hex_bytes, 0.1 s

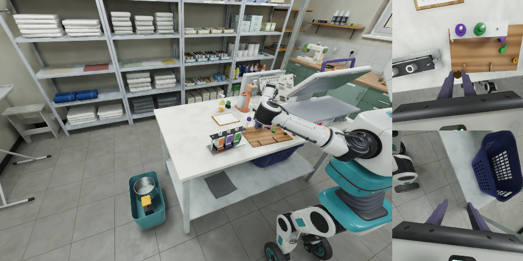R 1112 882 801, -16 93 33, 18 -31 94, 60. L 423 618 863, 1 100 0, 93 -1 38, 23. Base. Camera 1610, 2 61 79, 100 -3 0

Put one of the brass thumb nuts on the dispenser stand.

8008008008008008008868476FB7B57FF80C7DBFFF800800800
